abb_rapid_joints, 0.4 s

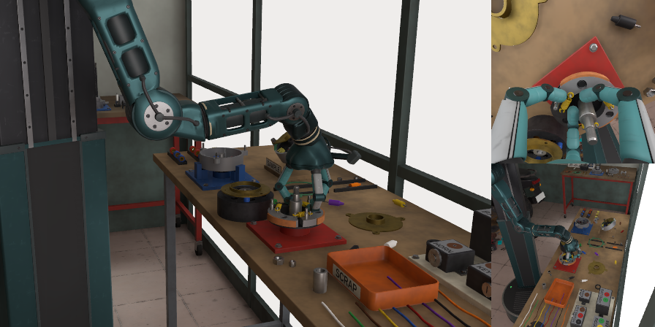R joints -67 13 85 17 -62 153, 229 417 54, 0 0 -100, 1 -100 0, 23, tips 0 -20 137, 17 10 137, -17 10 137. Torso joints 811. Base. Camera 1032 -524 480, -70 66 -26, 68 73 2
MoveAbsJ [-66.8,13.3,85.2,16.9,-62.0,153.1], vmax, fine, tool0;
g_MoveTo 23.2;
Set_thumb [0.0,-20.0,136.6];
Set_index [17.2,9.9,136.7];
Set_middle [-17.2,9.9,136.6];
Set_torso [811.1];
Set_base [0.0,0.0,0.0];

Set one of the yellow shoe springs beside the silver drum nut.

g_MoveTo 12.1;
Set_thumb [0.0,-19.5,136.7];
Set_index [9.7,5.5,136.7];
Set_middle [-11.3,5.8,136.6];
